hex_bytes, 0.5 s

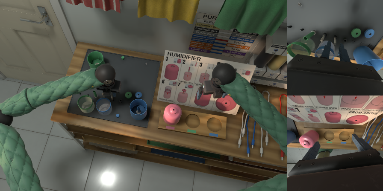R 307 1116 478, 0 100 1, 100 0 8, 104. L -163 1238 541, 0 100 -1, 98 0 -18, 27. Base. Camera 1330, 0 92 39, 100 0 0

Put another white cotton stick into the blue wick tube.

8008008008008008000D47FA8038B6800800800C20800800800
